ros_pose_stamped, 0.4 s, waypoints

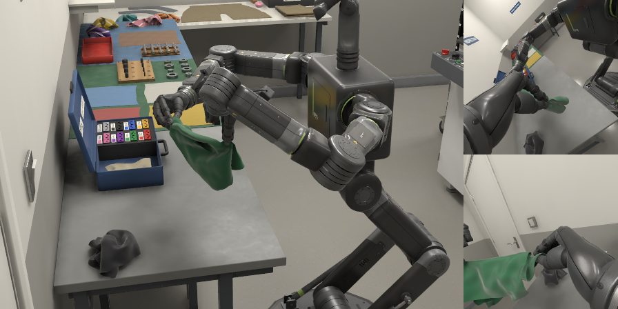R 537 70 1150, 5 93 -37, 90 12 42, 0, tips 15 40 125, 23 50 125, 5 46 125, -10 43 56, -22 42 51. L 420 278 1190, -4 -17 -98, 17 97 -18, 0, tips 15 -37 126, 24 -49 125, 8 -52 127, -10 -43 56, -22 -42 51. Base. Camera 679 1623 1808, -18 -88 -44, -98 20 -1
right_pose: {position: {x: 0.5374, y: 0.0705, z: 1.1497}, orientation: {x: -0.452, y: -0.694, z: -0.486, w: 0.277}}
right_gripper: {position: 0.0000}
right_thumb: {thumb_x: 0.0148, thumb_y: 0.0404, thumb_z: 0.1249}
right_index: {index_x: 0.0230, index_y: 0.0496, index_z: 0.1255}
right_middle: {middle_x: 0.0046, middle_y: 0.0458, middle_z: 0.1248}
right_ring: {ring_x: -0.0100, ring_y: 0.0429, ring_z: 0.0558}
right_little: {little_x: -0.0219, little_y: 0.0421, little_z: 0.0508}
left_pose: {position: {x: 0.4198, y: 0.2775, z: 1.1896}, orientation: {x: -0.087, y: -0.992, z: 0.089, w: 0.011}}
left_gripper: {position: 0.0000}
left_thumb: {thumb_x: 0.0146, thumb_y: -0.0369, thumb_z: 0.1265}
left_index: {index_x: 0.0236, index_y: -0.0488, index_z: 0.1251}
left_middle: {middle_x: 0.0083, middle_y: -0.0518, middle_z: 0.1270}
left_ring: {ring_x: -0.0100, ring_y: -0.0430, ring_z: 0.0557}
left_little: {little_x: -0.0219, little_y: -0.0420, little_z: 0.0508}
base: {forward: 0.0000, left: 0.0000, turn_left: 0.000}

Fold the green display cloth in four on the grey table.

right_pose: {position: {x: 0.5362, y: 0.0704, z: 1.1497}, orientation: {x: -0.452, y: -0.697, z: -0.485, w: 0.274}}
right_thumb: {thumb_x: 0.0173, thumb_y: 0.0659, thumb_z: 0.1137}
right_index: {index_x: 0.0201, index_y: 0.0368, index_z: 0.1198}
right_middle: {middle_x: 0.0048, middle_y: 0.0365, middle_z: 0.1188}
right_ring: {ring_x: -0.0101, ring_y: 0.0432, ring_z: 0.0557}
right_little: {little_x: -0.0215, little_y: 0.0421, little_z: 0.0508}
left_pose: {position: {x: 0.4208, y: 0.2798, z: 1.1885}, orientation: {x: -0.087, y: -0.992, z: 0.088, w: 0.010}}
left_thumb: {thumb_x: 0.0181, thumb_y: -0.0686, thumb_z: 0.1143}
left_index: {index_x: 0.0201, index_y: -0.0374, index_z: 0.1203}
left_middle: {middle_x: 0.0049, middle_y: -0.0378, middle_z: 0.1194}
left_ring: {ring_x: -0.0104, ring_y: -0.0426, ring_z: 0.0559}
left_little: {little_x: -0.0215, little_y: -0.0420, little_z: 0.0508}
